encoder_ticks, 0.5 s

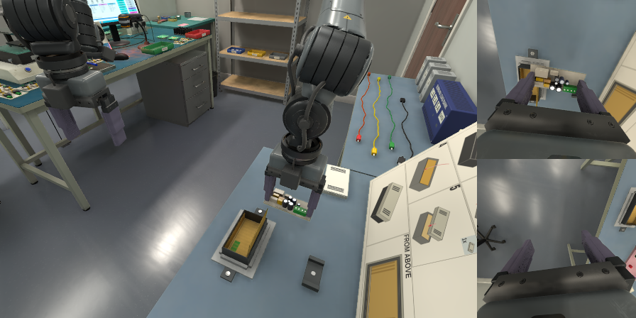R joints 30 -13 -36 80 20 -113 19, 503 48 230, 0 0 -100, 0 100 0, 94. L joints 57 54 -75 68 -71 -13 82, 495 448 109, 0 0 -100, 30 95 0, 80. Torso joints 626. Base. Camera 849 402 493, -77 -14 -62, -18 98 1
2386,1898,1634,2956,2281,768,2261,94,2692,2661,1197,2827,1241,1903,2985,80,626,0,0,2048

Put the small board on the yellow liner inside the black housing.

2384,1898,1635,2955,2281,770,2261,94,2755,2607,1102,2830,1257,1922,2582,76,627,0,0,2048
